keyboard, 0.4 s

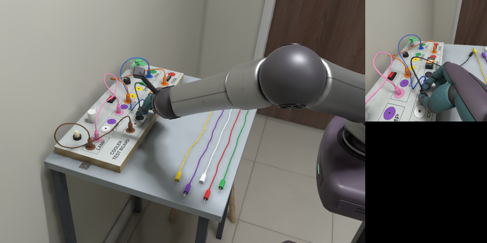R -74 658 893, -57 77 27, 40 -2 91, 4, tips 15 34 124, 16 60 126, 7 45 63, -10 43 56, -22 41 51. Base. Camera 1534, 4 61 79, 100 -7 0

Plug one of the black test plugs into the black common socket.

> a2 r9 w3 k7 l15 z2 thumb 0 -2 0 index 0 1 0 middle 0 0 1 ring 0 0 3 little 0 -2 3
